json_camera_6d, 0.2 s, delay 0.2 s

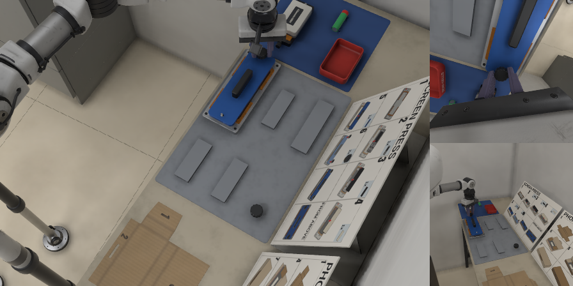R 118 -230 1458, 6 43 90, -100 3 5, 27. Base. Camera 1278, -6 -43 -90
{"arm": {"position": [0.118, -0.230, 1.458], "rotation": [0.010, 0.902, -0.431, -0.998, 0.035, 0.050], "gripper": 0.027}, "base": [0.000, 0.000, 0.000]}

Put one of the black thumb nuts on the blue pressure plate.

{"arm": {"position": [0.118, -0.229, 1.460], "rotation": [-0.695, 0.666, -0.272, -0.717, -0.609, 0.339], "gripper": 0.017}, "base": [0.000, 0.000, 0.000]}
